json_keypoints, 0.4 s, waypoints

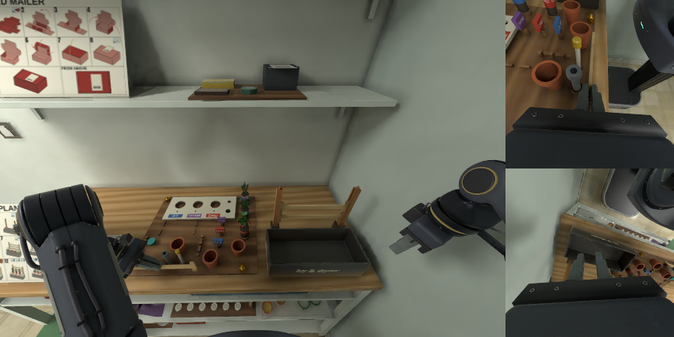R 275 -356 333, 16 8 -98, -43 90 0, 21. L 354 343 72, 0 -75 -67, -100 -1 1, 5. Base. Camera 60 0 718, 81 -1 -59, -1 -100 0
{"right": {"points": [255.8, -365.6, 451.5, 283.4, -374.9, 333.3, 265.9, -338.0, 333.4]}, "left": {"points": [353.5, 432.3, 151.4, 341.3, 342.6, 71.6, 366.0, 342.8, 71.4]}, "base": [0.0, 0.0, 0.000]}

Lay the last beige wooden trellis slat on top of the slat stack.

{"right": {"points": [255.3, -366.2, 451.6, 283.0, -375.4, 333.4, 265.5, -338.5, 333.5]}, "left": {"points": [369.5, 337.0, 255.5, 339.9, 250.1, 177.7, 359.6, 248.0, 175.0]}}
